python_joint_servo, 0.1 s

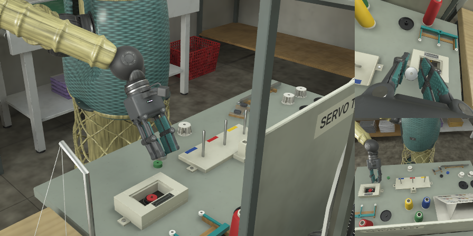R joints 130 41 51 124 71 46 71, 726 -92 118, 57 21 -79, 35 -94 0, 32. Torso joints 467. Camera 1599 -402 675, -83 33 -45, 36 93 1
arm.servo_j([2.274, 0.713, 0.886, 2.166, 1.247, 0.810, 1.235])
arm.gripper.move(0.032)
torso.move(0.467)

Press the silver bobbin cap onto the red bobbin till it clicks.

arm.servo_j([2.240, 0.738, 0.850, 2.079, 1.262, 0.739, 1.105])
arm.gripper.move(0.023)
